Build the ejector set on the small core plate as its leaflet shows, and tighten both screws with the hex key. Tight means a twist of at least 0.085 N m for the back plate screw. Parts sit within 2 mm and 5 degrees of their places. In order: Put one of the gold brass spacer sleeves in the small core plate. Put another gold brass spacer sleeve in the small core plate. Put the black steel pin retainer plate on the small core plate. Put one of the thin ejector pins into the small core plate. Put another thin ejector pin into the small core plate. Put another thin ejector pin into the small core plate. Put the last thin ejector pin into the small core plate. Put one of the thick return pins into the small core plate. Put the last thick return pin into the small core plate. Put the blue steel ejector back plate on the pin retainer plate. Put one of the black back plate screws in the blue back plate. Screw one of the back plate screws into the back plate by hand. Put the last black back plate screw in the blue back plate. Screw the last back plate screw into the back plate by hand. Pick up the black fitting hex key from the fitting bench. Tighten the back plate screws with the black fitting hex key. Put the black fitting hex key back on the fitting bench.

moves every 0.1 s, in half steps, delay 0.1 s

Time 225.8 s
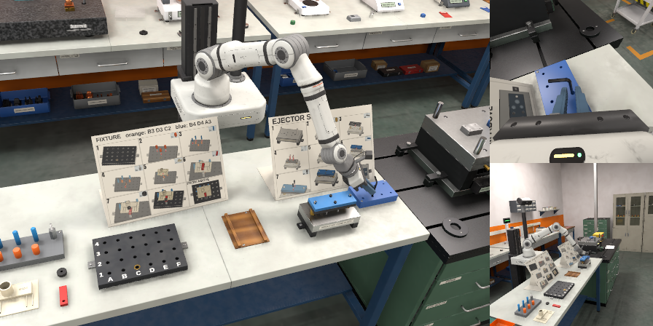C539 R641771565574567500500501400019e553662605

hold
R487486500
R475474501497496501500
R476460504491476500500
R485454508484452501500
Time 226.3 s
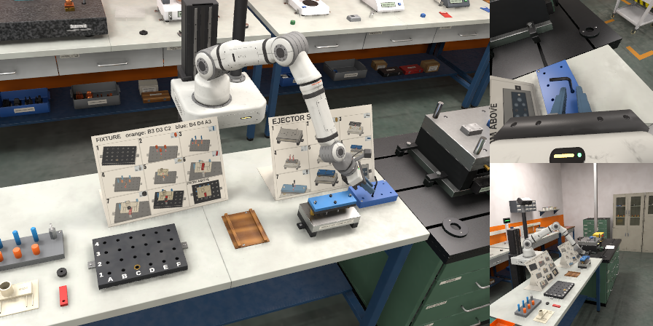C539 R638768565574567501502499400019e550658605

R494454508477434502500
R497454510474428503500
R498458508471426508500
R500462509470426516500
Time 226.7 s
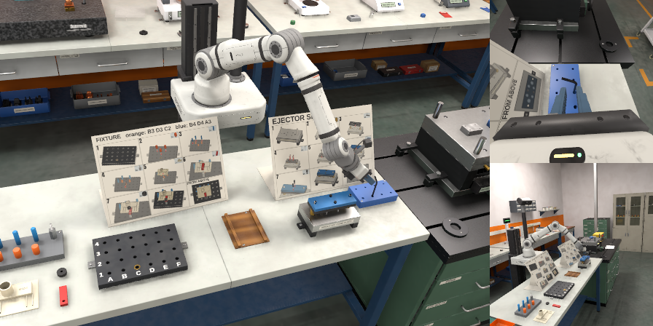C539 R637758567568570523546484413019e548657603

R505468507467428521500
R508474506464432527505
R516486504462436530500
R526498502459440533500
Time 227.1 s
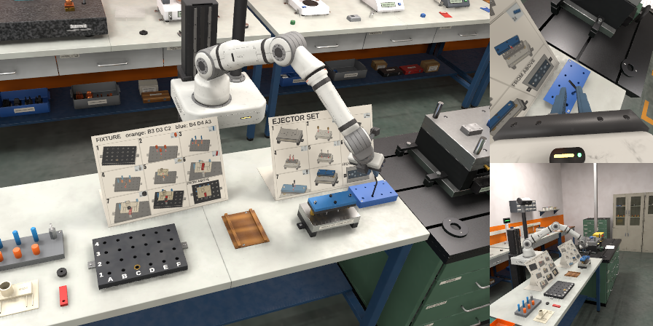C539 R638752568541585532584477451019e554662605

R525516499454446537500
R520526496451454540500
R509528496456466534500
R503524495468478524500
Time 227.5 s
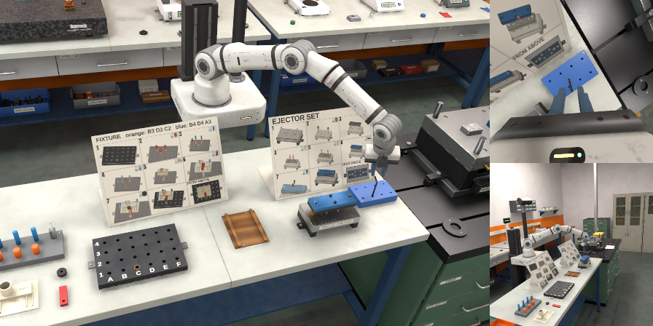C539 R642755567508599511599493491024e565672612

R498514495482488513500
hold
hold
hold
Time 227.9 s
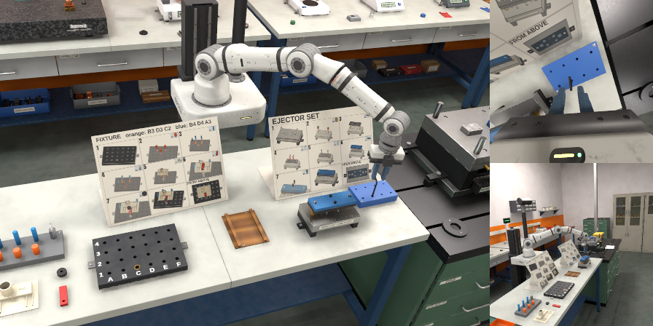C539 R642758566500600500600500499024e567674614

R499512497497498501500
R498526495496496500500
R498540495497496501500
R497544496
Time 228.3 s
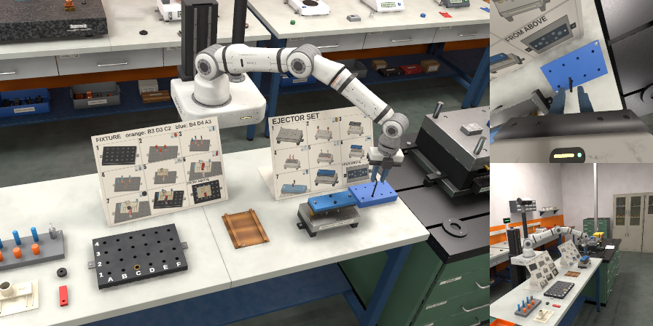C539 R642762566500600498600500501024e567675614

R499542497
R500534500
R500520500
hold
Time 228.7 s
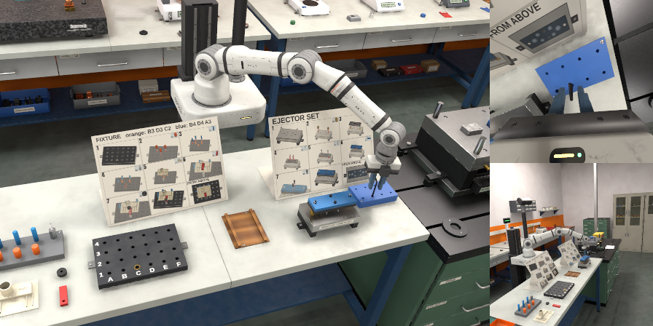C539 R642770565499600498600501501024e568679613

hold
hold
R499500502500500500476
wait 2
R500498500
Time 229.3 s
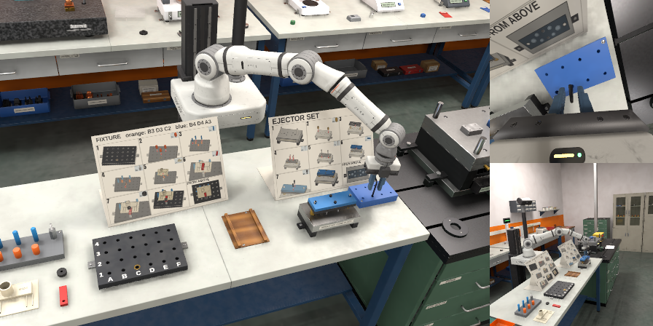C539 R642770566499600498600501501024e569679613

hold
hold
hold
hold
hold
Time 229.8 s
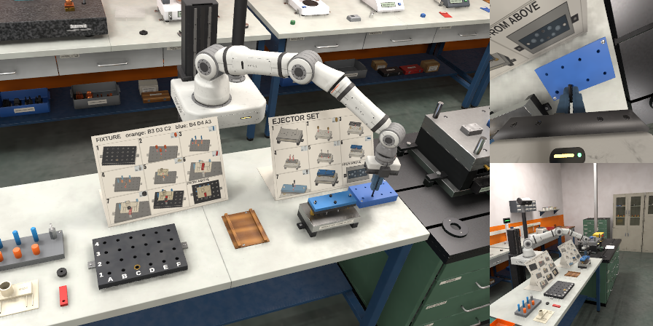C539 R642770565499600498600501501005e568679613

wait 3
R500490500
R500480500
R500462500
R496448500
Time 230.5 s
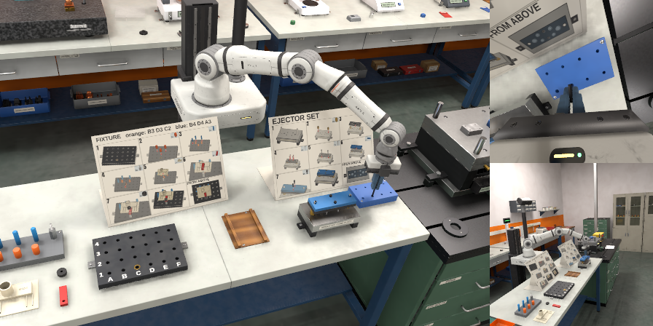C539 R642767565500600498600500501004e568677613

R476432490
R451426477
R427436468
R414450461502500501500
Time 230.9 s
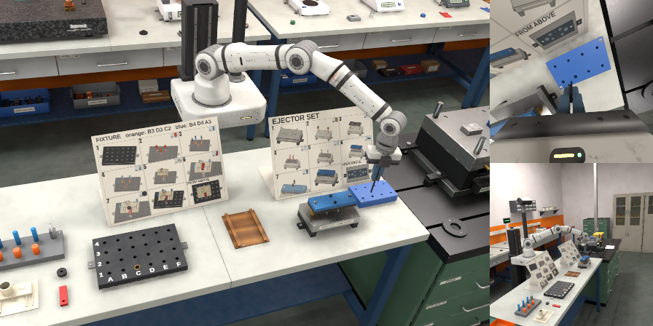C539 R635754562500600498600500501004e561664613

R409460459
R407460458502500501500
R407460458
R407460458
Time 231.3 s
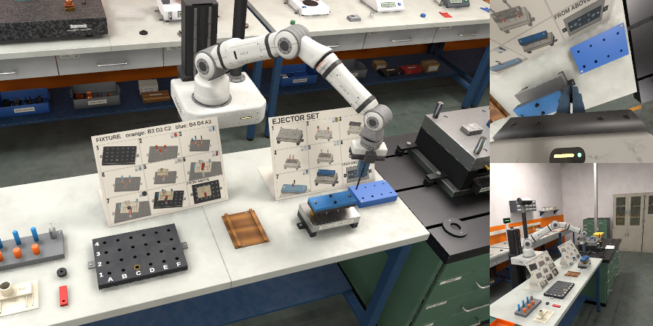C539 R617745554500600499600500501004e550652610

R409466459502500501500
R415474459
R438496471
R463516484
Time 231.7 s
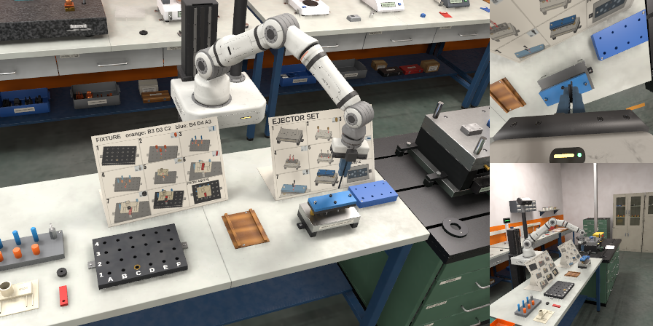C539 R599739545500600500600500501004e540645607

R487518495500500500500
hold
R500498500
hold
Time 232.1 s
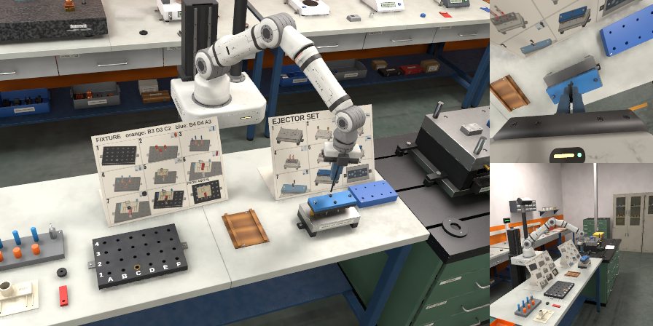C539 R596742544500600500600500501004e540646607

hold
R500500500
R501500498
R500500496
R498500490
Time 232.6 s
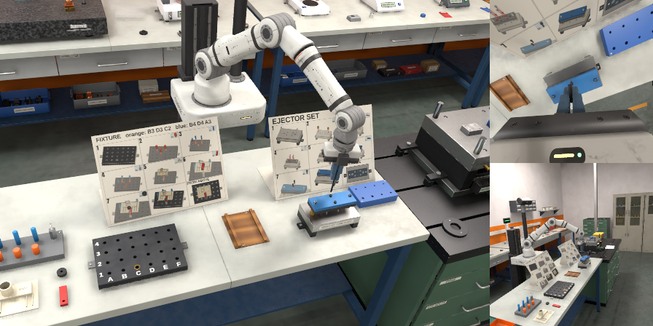C539 R597742543500600500600500501004e540646606

R498500490
R498502490
R499504493
R498504495
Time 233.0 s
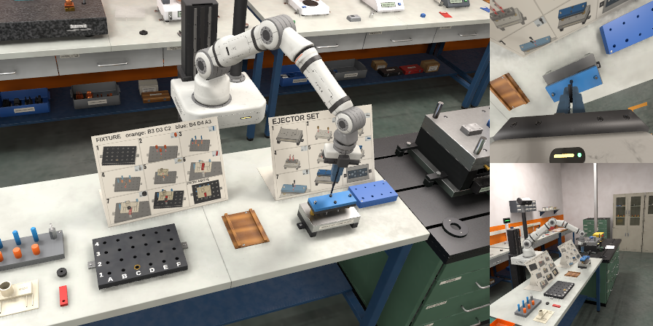C539 R596742541500600500600500501004e540647605

R498504499
R500504500
R500504500
R500504500
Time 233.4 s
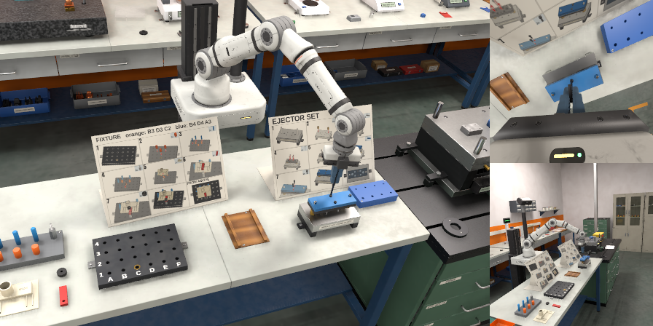C539 R596743541500600500600500501004e540648605

R500504500
R500504500
R500500500
R500500500500500500500
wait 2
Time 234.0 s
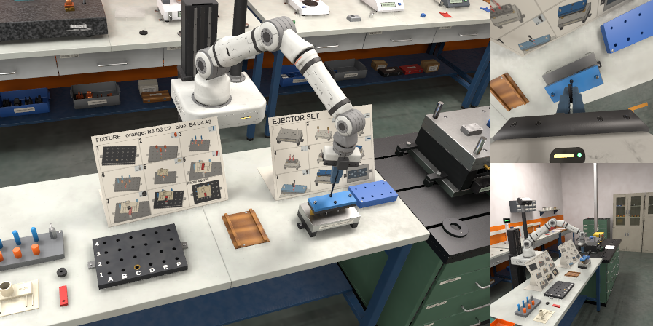C539 R596743541500600500600500501004e540648605

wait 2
R500502500
R500504500500502500500
R500506500500512500500
R500506500500522500500
R500506500500528500500
R500506500500528500500
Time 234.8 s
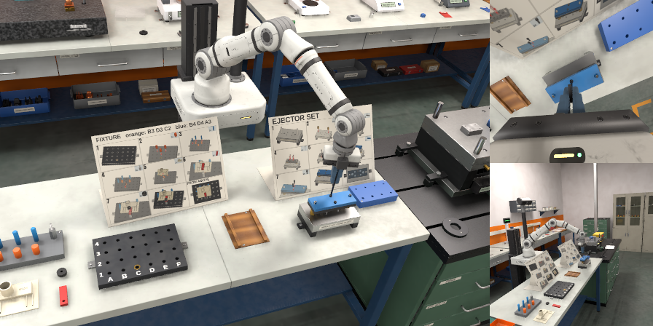C539 R596743541500600500600500491004e540648605

R500506500500528500500
R501506498500528500500
R501506498502530501500
R501506498500530500500
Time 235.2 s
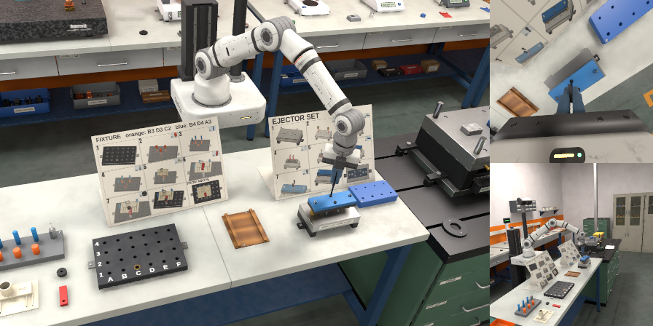C539 R596743541500600500596500472004e540648604

R500506500500528500500
R500506500500528500500
R500506500500528500500
R500506500500530500500
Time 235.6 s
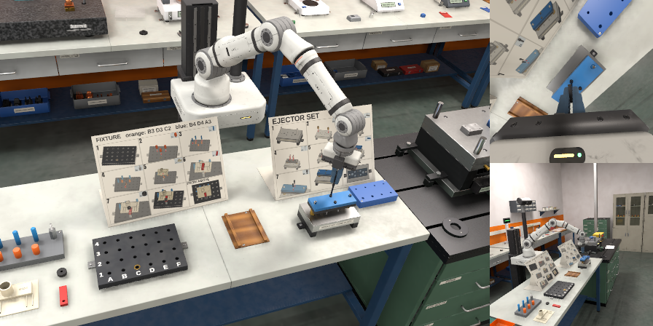C539 R597743541500600500588500453004e540648604

R500506500500530500500
R501506498500528500500
R501506498500528500500
R501504498500528500500
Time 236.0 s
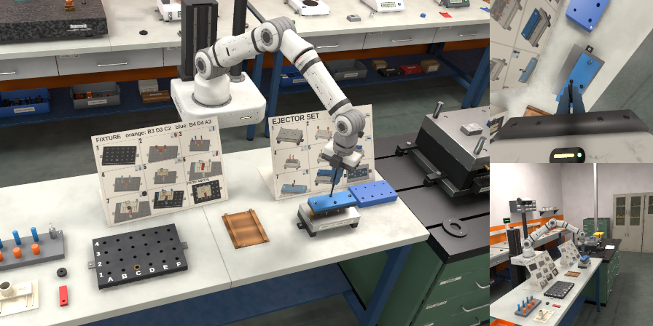C539 R597744541501600500577500437004e540648604

R500500500500530500500
R500500500500528500500
R500500500500528500500
R501500498500528500500
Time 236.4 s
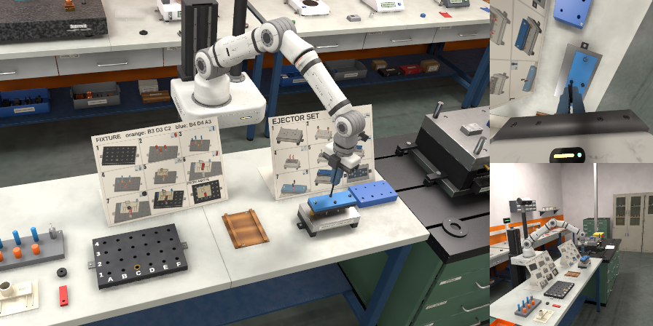C539 R597744541501600500563500422004e540648604

R500500500500528500500
R500500500500528500500
R500500500500528500500
R501500498500528500500
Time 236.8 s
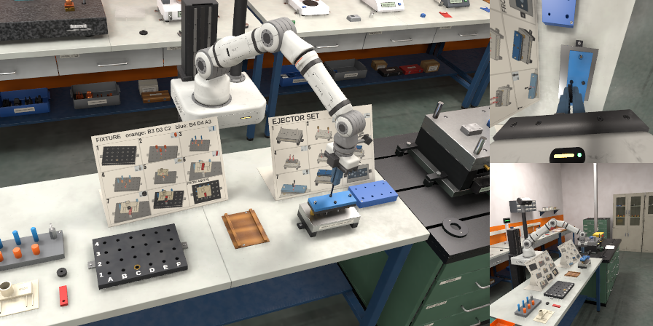C539 R597744541501600500547500412004e541648604

R500500500500522500500
R500500500500514500500
R500500500500500500500
hold
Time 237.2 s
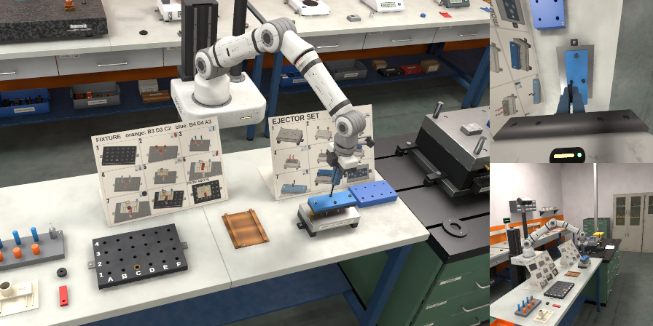C539 R597744540500600500535500406004e541649604

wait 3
R500498500
R500492500
R501486498
R510474485
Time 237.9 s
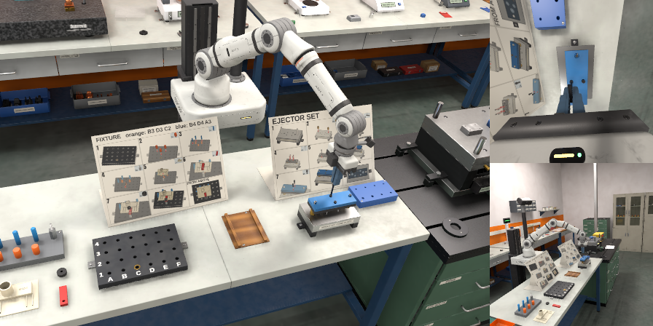C539 R597744540500600500537500407004e541649604

R522470471
R525490468
R521512472
R510512485
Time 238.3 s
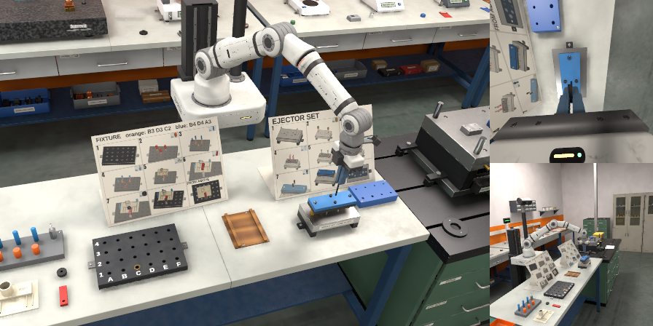C539 R601740535500600500537500407004e543655601

R503504495
hold
hold
R498500499
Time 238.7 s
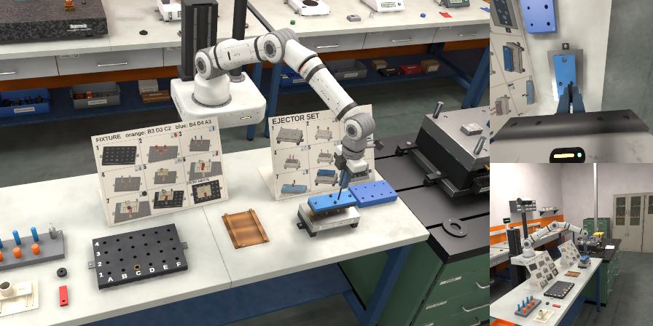C539 R602742534500600500537500407004e543656600

R495500497
R493502496
R490502497
R492502498
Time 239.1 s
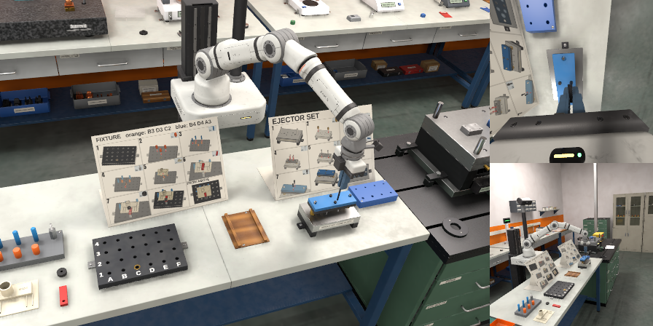C539 R601742533500600500537500407004e543656600

R492502498
R496504498
R498504499
R500504500
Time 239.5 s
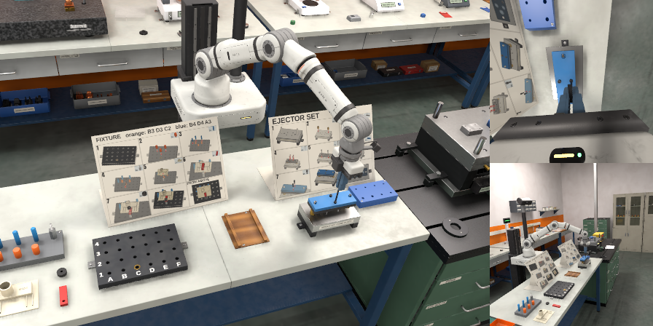C539 R600743533500600500537500407004e542655600

R500504500
R500504500
R500504500
R500506500
R500500500
hold
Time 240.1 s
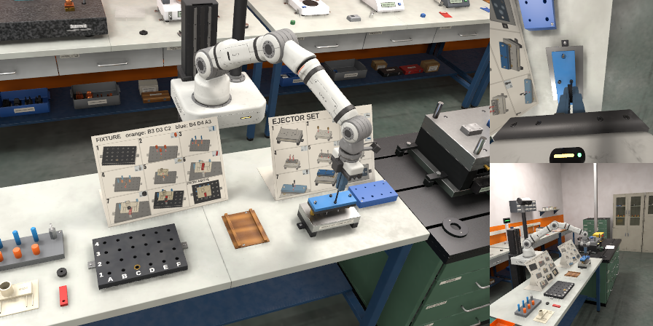C539 R600743533500600500537500407004e543656600

hold
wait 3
R500502500
R500504500500502500500
R500506500500512500500
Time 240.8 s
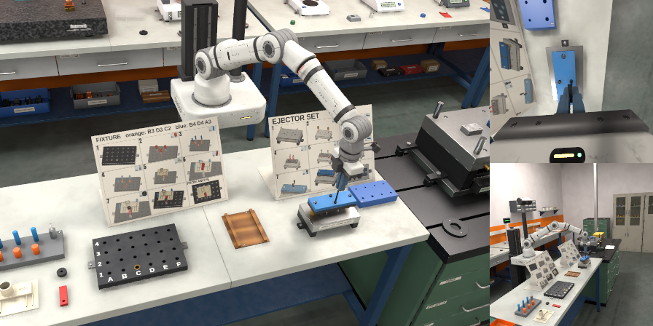C539 R600743533500600500536500407004e543656600

R500506500500522500500
R500506500500526500500
R501506498500528500500
R501506498500528500500
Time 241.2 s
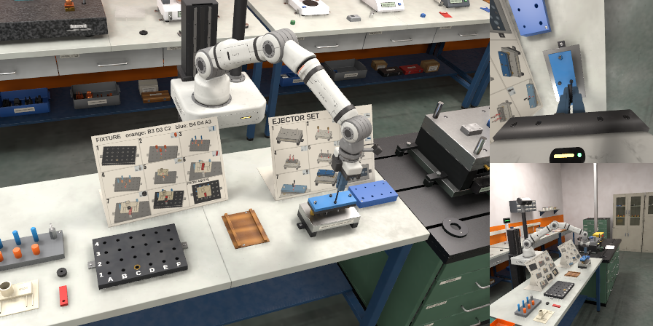C539 R600743533500600500521500402004e543656600

R501506498500528500500
R500506500500530500500
R500506500500530500500
R501506498500528500500
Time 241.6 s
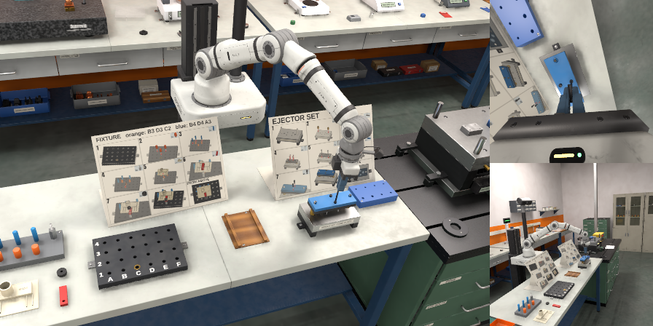C539 R600743533500600500500500400004e543656600

R501506498500528500500
R501506498500528500500
R500506500500530500500
R500506500500530500500
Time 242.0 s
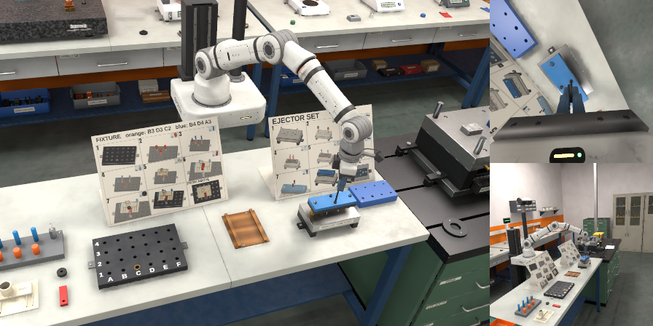C539 R600743532500600500481500402004e543656599

R498504499501528498500
R498504499501528498500
R501504498500528500500
R501504498499530502500
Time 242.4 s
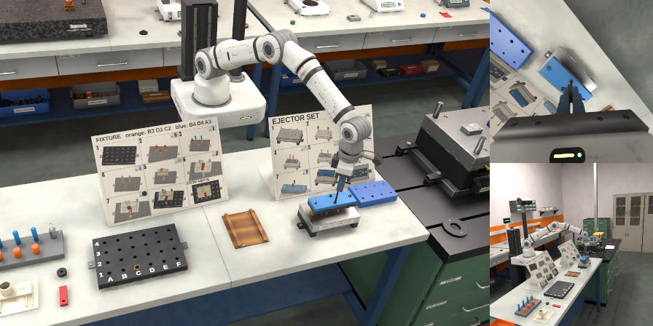C539 R600744532501600500462500408004e543656599

R500500500500528500500
R498500499498528499500
R500500500498528499500
R501500498500528500500
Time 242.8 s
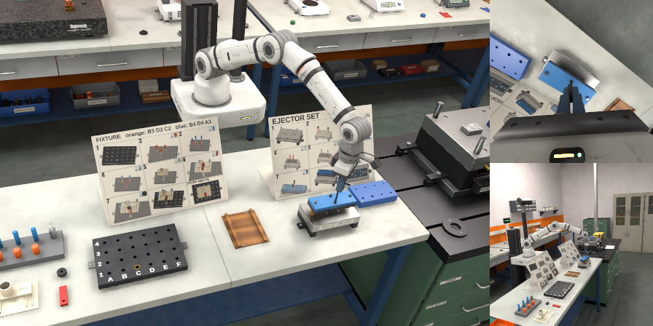C539 R600744532500600500444500417004e543656599

R501500498500528500500
R500500500500522500500
R500500500500494500500
hold
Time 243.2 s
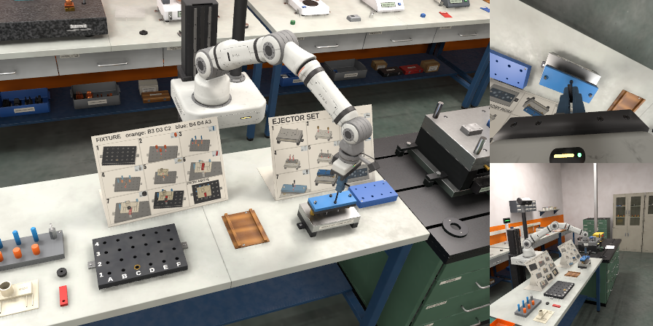C539 R600744532500600500436500423004e543657599

hold
hold
hold
R500492500
R502484501500498500500
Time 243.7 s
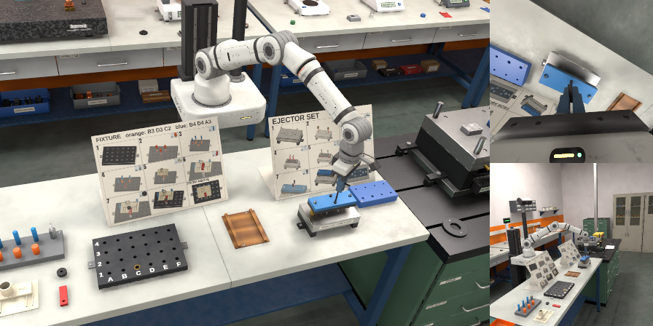C539 R600744532500600501439500421004e543657599

R506474505500482500500
R513470513498462499500
R533476528500442500500
R551488541500430500500
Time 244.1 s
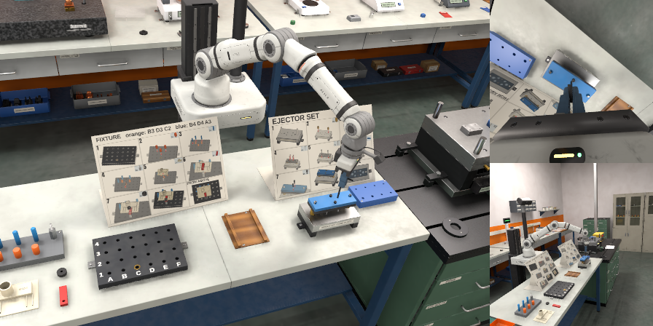C539 R603738535500600500459500409004e544655601

R565502553500424500500
R571508558501422498500
R572512561501422498500
R573512559500424500500
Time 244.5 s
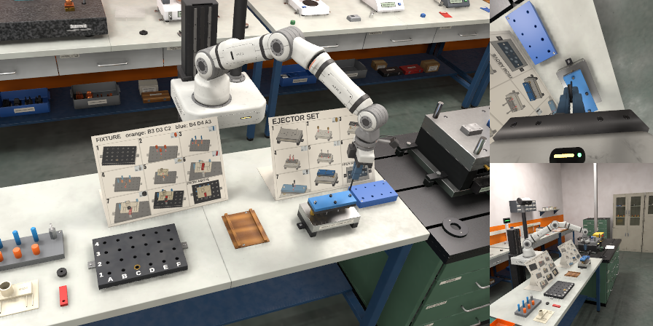C539 R616740546500600501513501401004e551657606

R573512559500424500500
R571514558500422500500
R566518556501422498500
R562524551501422498500
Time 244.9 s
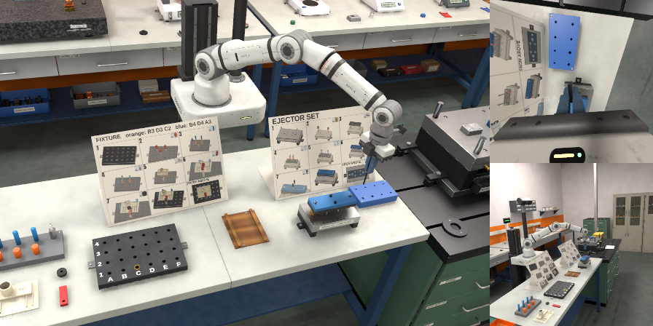C539 R631743558500600501563501422004e559662612

R553536542501422498500
R543546535498424499500
R531558527498424499500
R523562521501426498500
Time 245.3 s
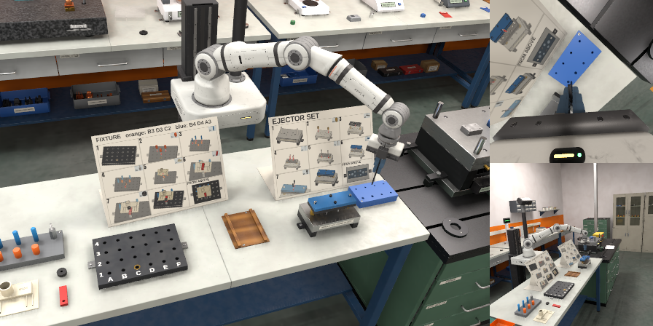C539 R640752566500600500594500466004e565669615

R514558512501438498500
R507546504500456500500
R502526501500476500500
hold
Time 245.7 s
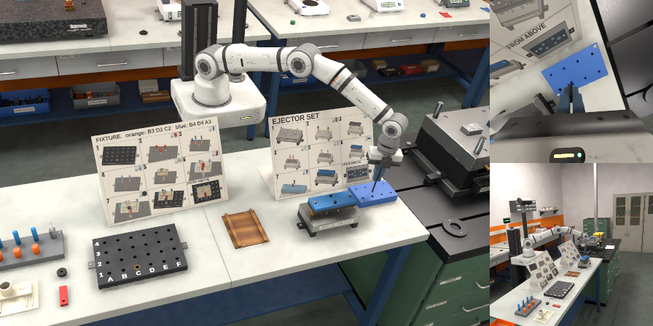C539 R642762568500600501600500499004e567675614

R498500499
hold
hold
R499500497
R499502493
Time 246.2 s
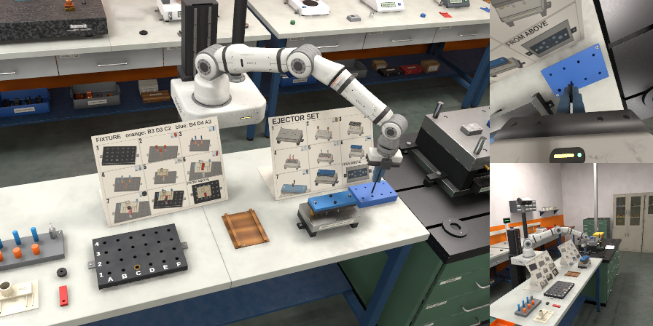C539 R642762568500600501600500500004e567675614

R500502491498500499500
R500502491
R500502491
R499504493
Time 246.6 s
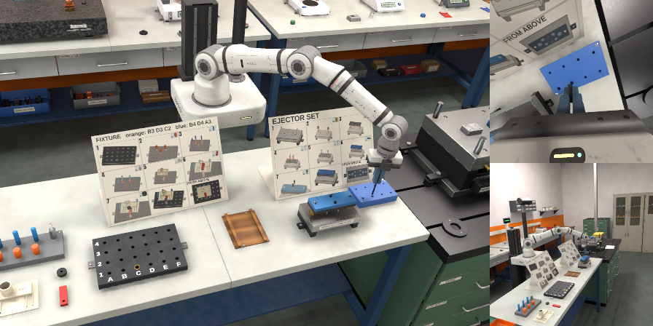C539 R642762566500600500600500500004e567676613

R500508496
R500508500
hold
hold
